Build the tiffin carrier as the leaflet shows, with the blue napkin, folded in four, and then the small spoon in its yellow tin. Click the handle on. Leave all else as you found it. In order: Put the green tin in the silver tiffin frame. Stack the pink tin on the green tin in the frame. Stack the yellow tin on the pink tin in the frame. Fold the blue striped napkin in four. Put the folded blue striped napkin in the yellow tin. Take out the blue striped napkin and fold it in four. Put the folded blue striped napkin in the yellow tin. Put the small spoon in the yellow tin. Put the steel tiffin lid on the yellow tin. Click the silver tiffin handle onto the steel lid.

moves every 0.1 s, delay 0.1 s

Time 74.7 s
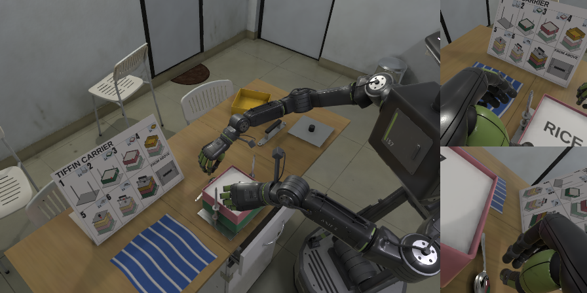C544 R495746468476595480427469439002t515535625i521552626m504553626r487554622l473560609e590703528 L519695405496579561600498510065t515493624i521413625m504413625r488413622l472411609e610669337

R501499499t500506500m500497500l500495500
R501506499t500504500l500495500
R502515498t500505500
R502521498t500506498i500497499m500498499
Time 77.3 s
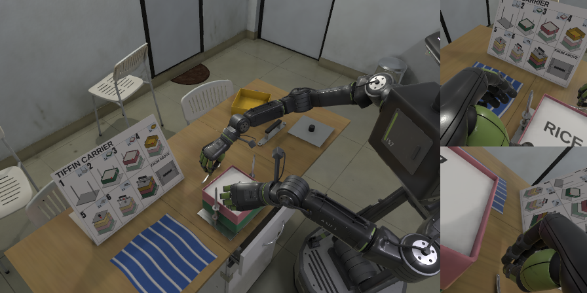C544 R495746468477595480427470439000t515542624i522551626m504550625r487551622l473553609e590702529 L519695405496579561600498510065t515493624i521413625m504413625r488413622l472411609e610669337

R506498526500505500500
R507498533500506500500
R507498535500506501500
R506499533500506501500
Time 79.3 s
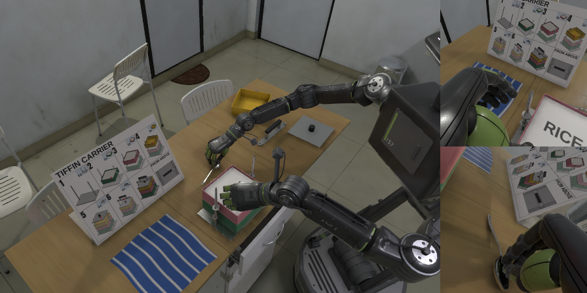C544 R499759490474595484419469450000t514542623i522551626m504550625r487551622l473553609e599704538 L519695405496579561600498510065t515493624i521413625m504413625r488413622l472411609e610670337

hold
hold
R501499499
R501500499
R501500499
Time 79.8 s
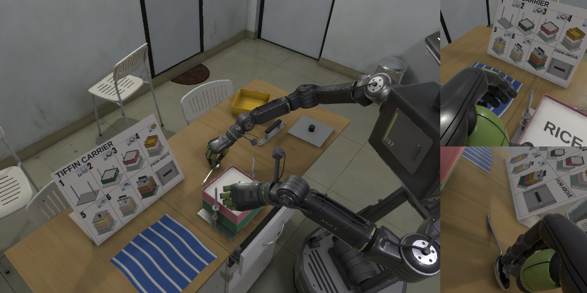C544 R499760490474595484419469450000t514542623i522551626m504550625r487551622l473553609e599704538 L519695405496579561600498510065t515493624i521413625m504413625r488413622l472411609e610670337

R501500500
R501501500
R503501500
R509501503t502510497i499494497m500498499
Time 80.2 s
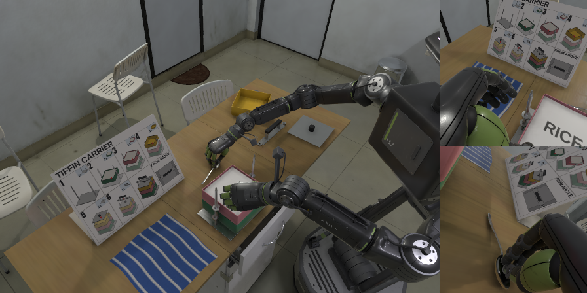C544 R499760490474595484419469450000t514542623i522551625m504550625r487551622l473553609e599704538 L519695405496579561600498510065t515493624i521413625m504413625r488413622l472411609e610670337

R514501508t504525489i498485493m500494497
R517500511t505534482i497480490m501491495
R519500512t506533481i498479490
R519499511i499477489m501490495
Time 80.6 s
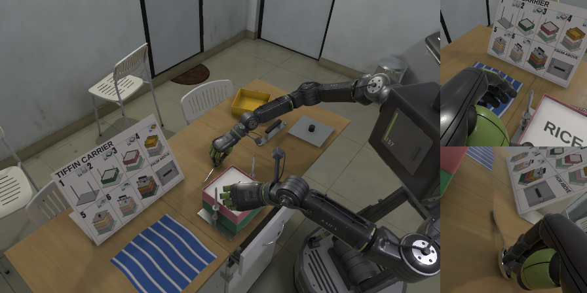C544 R505761494474595484419469450000t514548622i522552626m505550625r487551622l473553609e604703544 L519695405496579561600498510065t515493624i521413625m504413625r488413622l472411609e610670337

R518499511t506528483i497478489m500490495
R518500511t505527484i498479490
R518500511t506528483i498479489
R519501510t505524486i498481491m500492495
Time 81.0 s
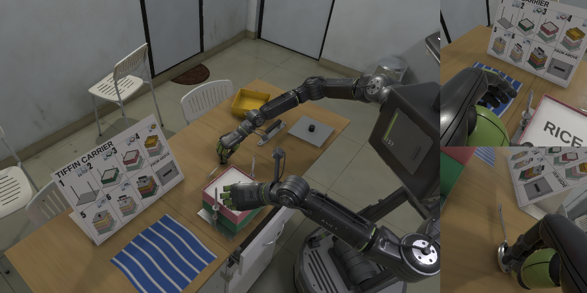C544 R513761499474595484419469450000t514548622i521552626m505550625r487551622l473553609e610699550 L519695405496579561600498510065t515493624i521413625m504413625r488413622l472411609e610670337

R519501510t506528483i498478489m500490494
R519501511t507531480i498476488m500489494
R519500511t507533478i498475487
R519500511
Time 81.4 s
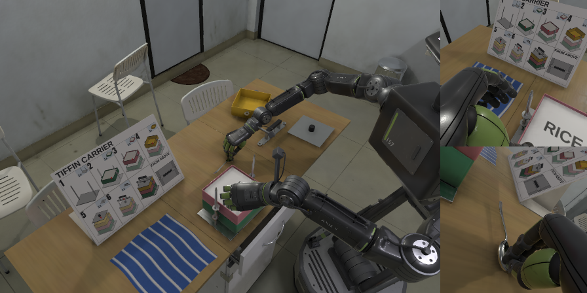C544 R520761504474595484419469451000t514549621i521552626m504550625r487551622l473553609e615695556 L519695405496579561600498510065t515493624i521413625m504413625r488413622l472411609e610670337

R518501511m501489494
R517501510501499500500t506528483i497479489m501491495
R516500508i497478489m501490495
R511500505t506530481i497477488m500489494
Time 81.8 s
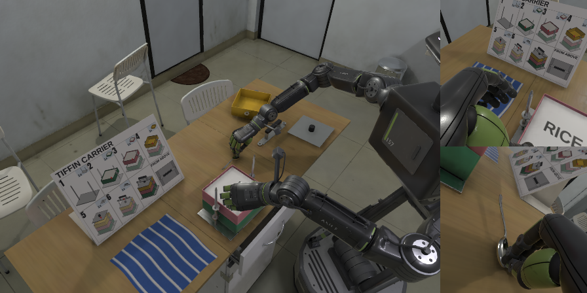C544 R527761509474595484419469450000t514550621i522550625m503550625r487551622l473553609e619689560 L519695405496579561600498510065t515493624i521413625m504413625r488413622l472411609e610670337

Rt506526484i497480490m501491495
Rt506528482i497479489m500490494
Rt506527484i497479490m501490495
Rt507528482i498478489m503489495r500496500l500496500
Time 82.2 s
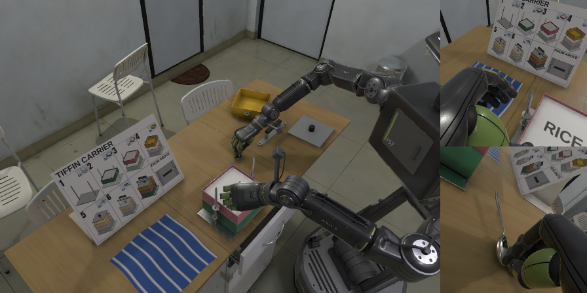C544 R528761510474595484419469450000t513550621i521550625m502549624r487551622l473553609e619688560 L519695405496579561600498510065t515493624i521413625m504413625r488413622l472411609e610670337

R501494499t506519489i498485493m503494497r500501501l498500501
R502488499t503495500i499504499m501511501r499513501l498509501
R501478499t501473503i500521500m499520500r499524500l499522500
R501472499t500468504i498523501m499523501r500520499l501523499
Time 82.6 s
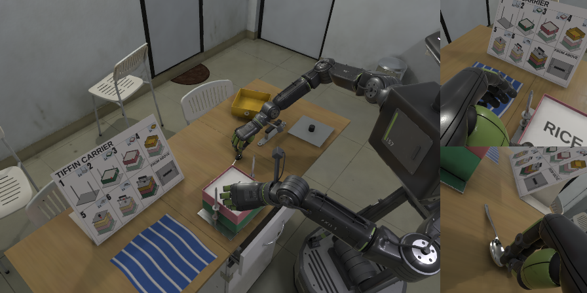C544 R528757510474595484419470450000t515545621i523556625m504558625r486562623l471561611e620685561 L519695405496579561600498510065t515493624i521413625m504413625r488413622l472411609e610670337

R501472499i499520500m500517500r502510499
R501477499i499509500r501506499l501508499
R501486499
Ri499501500m500501500
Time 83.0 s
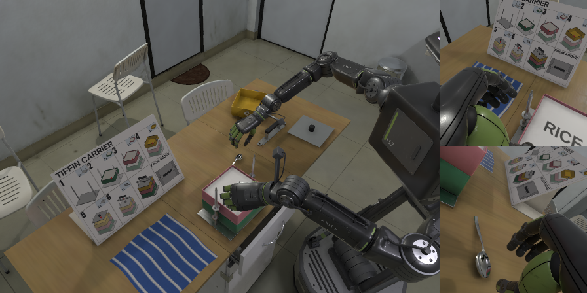C544 R528748510474595484419470450041t515518625i522575626m504575625r487574621l472578609e620679563 L519695405496579561600498510065t515493624i521413625m504413625r488413622l472411609e610670337

hold
R501498499
R501497498t500498500i500503500m500503500r500503500l500503500 Lt500496500i500504500m500504500r500503500l500503500
R502492492499501499500t500493500i500507500m500507500r500507500l501505500 L505498490t501491500i500505500m500502500r500504500l500504500
R502484483498501498500l500505500 L509497479500499500500t500496500m500502500r500502500l500502500
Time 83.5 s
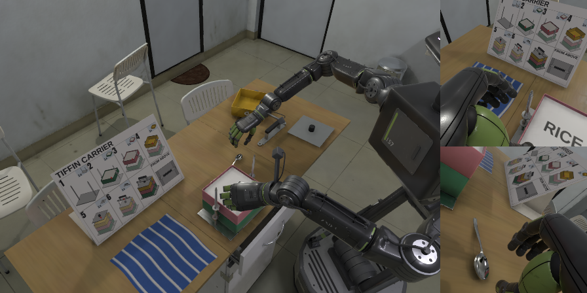C544 R528747509474595484419470450044t515517625i521577625m504577625r487577621l472580609e620679563 L519695405496579561600498510061t515491624i521415625m504415625r488415622l472413609e611670336

R503475472497502498500l500504500 L511496471500498500500t500491500i500505500m500503500r500502500l500501500
R503467464496503497500 L512496469t500502500i500500501m500502500r500501500
R504464460496503496500 L512496469500499500500
R503463460496503496500 L512496469500498500500
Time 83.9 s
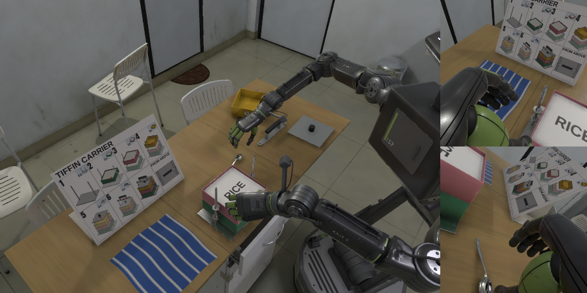C544 R529736497478595480416471454056t515511625i521582625m504582625r487582621l473585609e618682562 L523694393494579561599498512052t515485624i521419625m504418625r488417622l472415609e618670328

R503463459495503496500 L511496469
R504463459495503496500 L512496469499499500500e517498485
R504462459495503495500 L512495468500498501500e519496484
R504462459495503495500 L512495468500498501500
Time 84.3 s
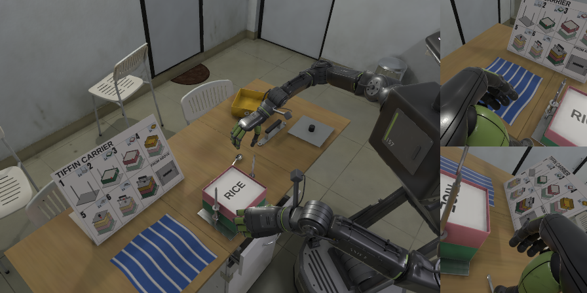C544 R530721479483595474412474460056t515511625i521582625m504582625r487582621l473585609e610690555 L528693379493580560599498514056t515488624i521418626m504418625r488417622l472415609e625669321

R504463458495503496500 L512496468
R503464459495503496500 L512495468500499500500
R504466458495503496500 L512496468500498500500
R504469456495503495500 L512496469500498500500
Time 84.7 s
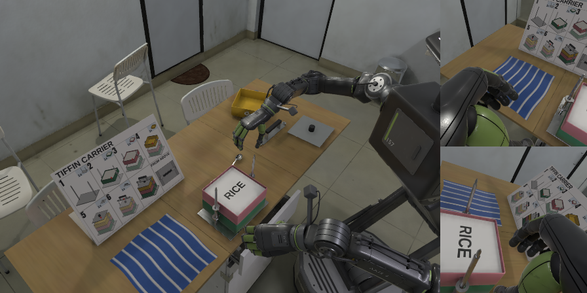C544 R531705461488594468409477466056t515511625i521582625m504582625r487582621l473585609e596695542 L532691366491579560599499517056t515489624i521418626m504418625r488417622l472415609e633670316

R504480452495503495500 L513496469500498500500
R504492448494503495500 L513495469500498500500
R505499446494504494500 L512495469
R504500447494504494500 L511496469499499500500
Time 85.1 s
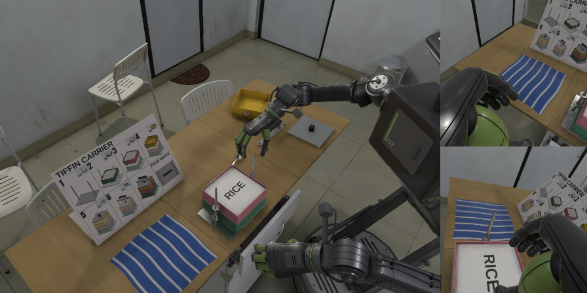C544 R533699440494592461406482472056t515511625i521582625m504582625r487582621l473585609e584699523 L537690352489579560598499520056t515489624i521418626m504418625r488417622l472415609e640670312

R504500447494504495500 L512496469499498500500e515495493
R504500447493504495500e487504455 L512496470500498500500
R505500447493504495500 L512494470500498501500
R504500448494504494500 L512495470
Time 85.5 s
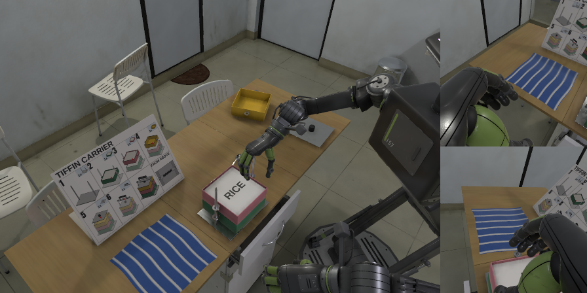C544 R535699416499588453403488479056t515511625i521582625m504582625r487582621l473585609e578701503 L542689338487580559598499522056t515489624i521418626m504418625r488417622l472415609e647668309

R505501448494503494500 L511497471500498500500
R505500448494504495500 L511495472500498500500
R504499449493504495500 L510495476
R504500451494504495500 L509496481499499500500
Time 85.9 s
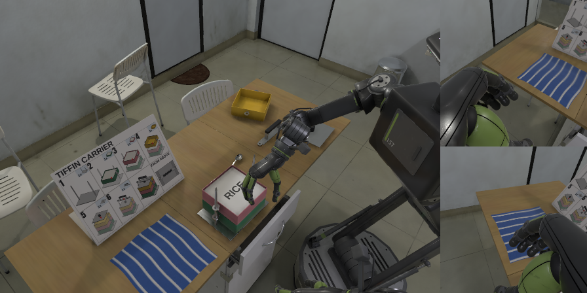C544 R537699392504584446401495485056t515511625i521582625m504582625r487582621l473585609e577701483 L546687325485579559597500525056t515489624i521418626m504418625r488417622l472415609e651668308

R504500461495503496500 L507497484
R503499472496502497500 L506497487500499500500
R501499486 L504497493
R501499496
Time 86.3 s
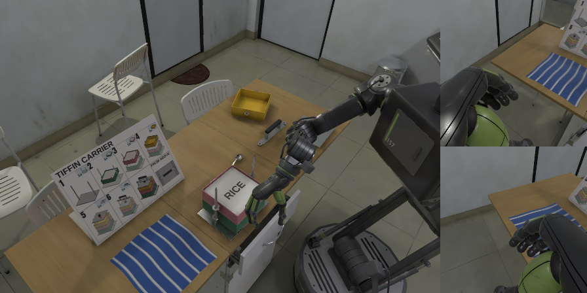C544 R538699376507580441401501489056t515511625i521582625m504582625r487582621l473585609e579700472 L549687318484580558597500526056t515489624i521418626m504418625r488417622l472415609e653668307

hold
hold
hold
hold
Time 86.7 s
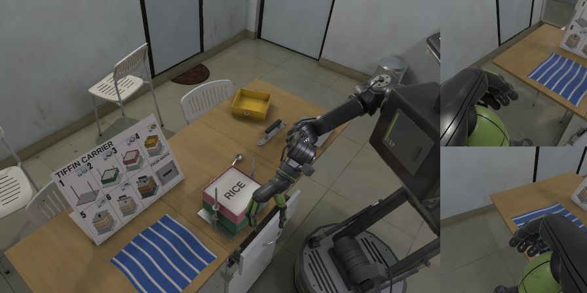C544 R538699376507580440401500489056t515511625i521582625m504582625r487582621l473585609e579700472 L549686318484580558597500526056t515489624i521418626m504418625r488417622l472415609e653668307

hold
R500499503 L500499503
hold
hold
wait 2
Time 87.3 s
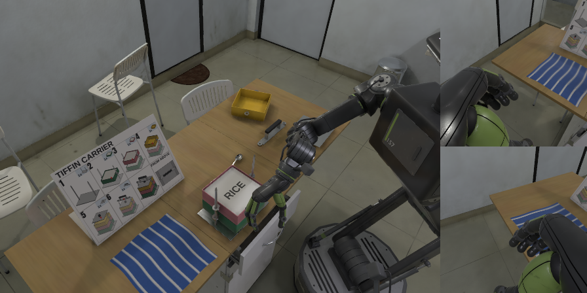C544 R538699376507580440401500489056t515511625i521582625m504582625r487582621l473585609e579700472 L549687319484580558597500526056t515489624i521418626m504418625r488417622l472415609e653668307

B499499494
B497496482
B495493467
B493490453
B491487441
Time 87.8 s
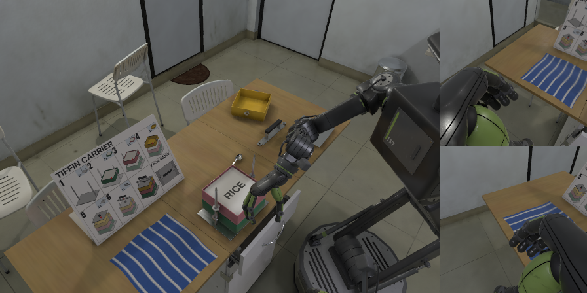C544 R535699387503580440400500496056t515511625i521582625m504582625r487582621l473585609e583700483 L542687329488579560598500519056t515489624i521418626m504418625r488417622l472415609e642668312

B490485433
B489485428
B489485427
B489485429
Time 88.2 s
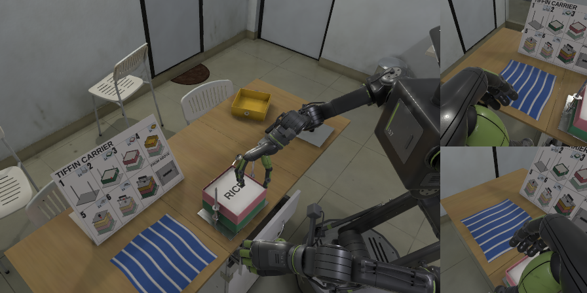C544 R530700424491580441401500516056t515511625i521582625m504582625r487582621l473585609e597700507 L525686365501580560600500499056t515489624i521418626m504418625r488417622l472415609e620668328

B490486434
B491488442
B493490453
B495493467
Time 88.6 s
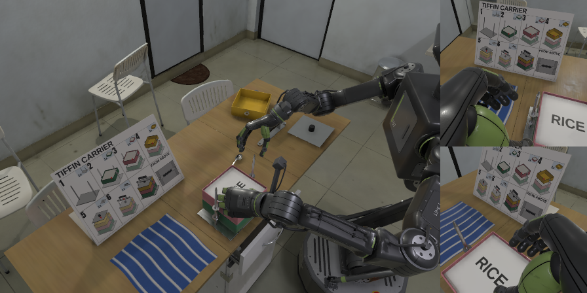C544 R532699456480580443406500534056t515511625i521582625m504582625r487582621l473585609e613700525 L517686400512580559598500480056t515489624i521418626m504418625r488417622l472415609e604668345

R501499499 B497496482
Re499498502 B500498492
B503498490
B507495479
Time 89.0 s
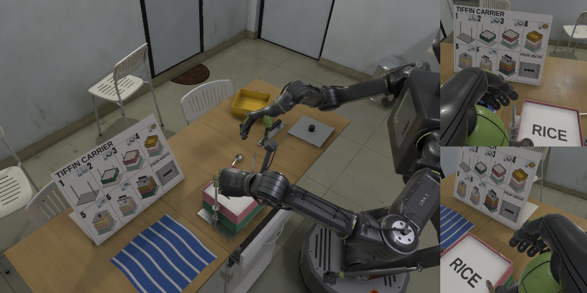C544 R534699465477580445408500539056t515511625i521582625m504582625r487582621l473585609e616700529 L515687409515580559597500475056t515489624i521418626m504418625r488417622l472415609e599668349

B511492467
B514489456
B516486446
B518484438
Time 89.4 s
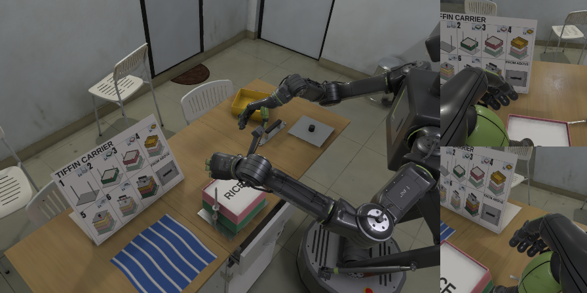C544 R532700486471580447413500549056t515511625i521582625m504582625r487582621l473585609e622700543 L507687432521580557594500465056t515489624i521418626m504418625r488417622l472415609e582668366

B520482431
B522481426
B523480423
B523480421
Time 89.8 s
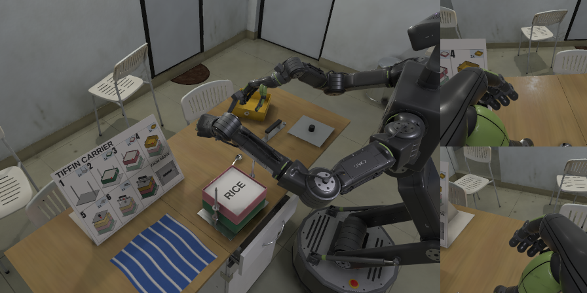C544 R535699526461580455425500566056t515511625i521582625m504582625r487582621l473585609e636700563 L500687479533580551584500446056t515489624i521418626m504418625r488417622l472415609e559668399

B523479420
B522480422
B521481426
B520483432
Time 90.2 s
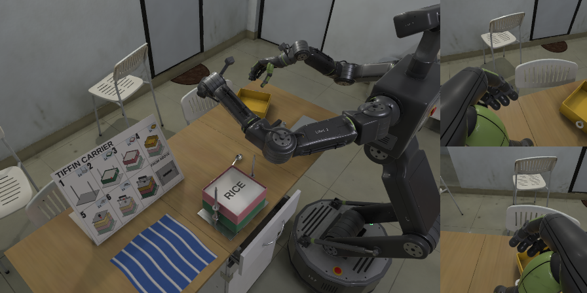C544 R549700569451580465442501581056t515511625i521582625m504582625r487582621l473585609e656700582 L504687532544580542569500428056t515489624i521418626m504418625r488417622l472415609e543668439

B518484439
B516487447
B513489456
B510492467
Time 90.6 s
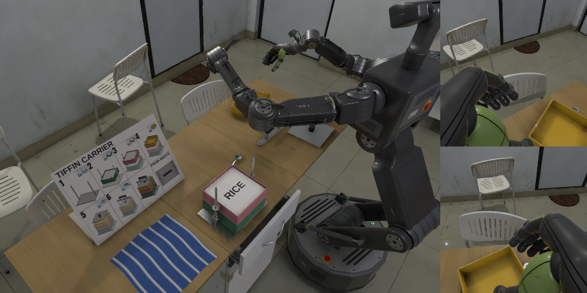C544 R566700598446580474457500590056t515511625i521582625m504582625r487582621l473585609e671700591 L515687569550580533556500417056t515489624i521418626m504418625r488417622l472415609e537668469

B506495478
B503498490
hold
hold
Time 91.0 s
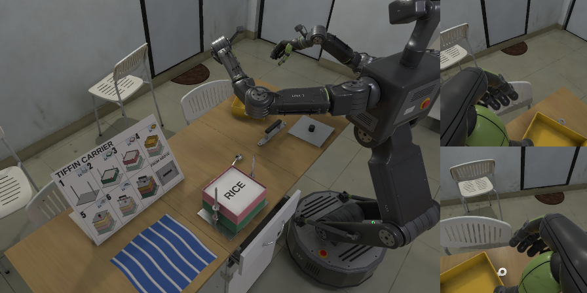C544 R572699607444580477462500593056t515511625i521582625m504582625r487582621l473585609e675700593 L520687581552580531551500414056t515489624i521418626m504418625r488417622l472415609e537668477

hold
hold
hold
hold
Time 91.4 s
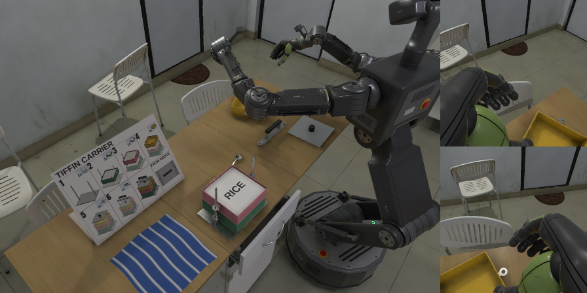C544 R572699607444580477462500593056t515511625i521582625m504582625r487582621l473585609e675700593 L519687580552580531551500414056t515489624i521418626m504418625r488417622l472415609e537668477

hold
hold
R501508499 L502509499
R502519499 L502521499
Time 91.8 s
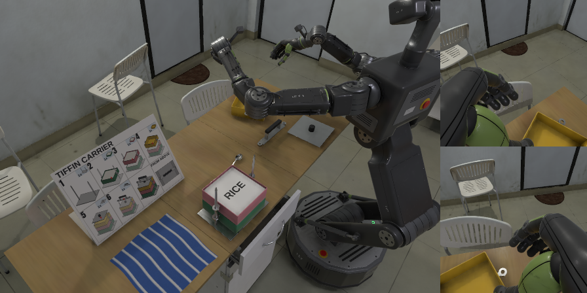C544 R572700607444580477462500593056t515511625i521582625m504582625r487582621l473585609e676700593 L519687580552580531551500414056t515489624i521418626m504418625r488417622l472415609e537668477

R502528499 L502533498
R501531498 L501540497
R501535498 L501546497
R502536498 L502548497
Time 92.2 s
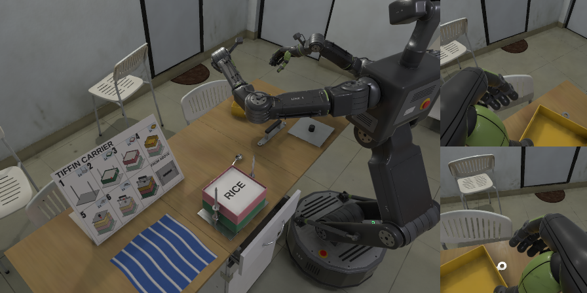C544 R572712606445580477462500593056t515511625i521582625m504582625r487582621l473585609e679708590 L519702580552580531551500414056t515489624i521418626m504418625r488417622l472415609e537674474

R502535498 L502548497
R502534498e507513493 L502547497500499501500e503514500
R501532498e506510494 L502545498e503514502
R501528498 L502542497e503516505
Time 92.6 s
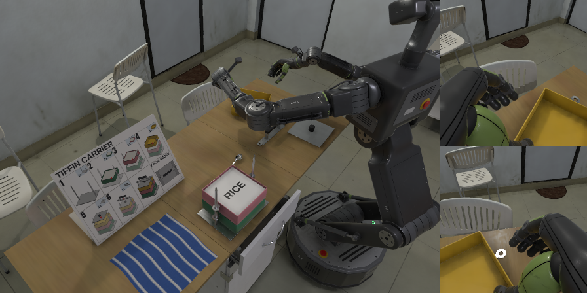C544 R572728605444580477462500593056t515511625i521582625m504582625r487582621l473585609e682714587 L520724579552580531552500414056t515489624i521418626m504418625r488417622l472415609e539681474

R501522498 L502533498
R502515499 L501522498
R502507499 L501510499
hold
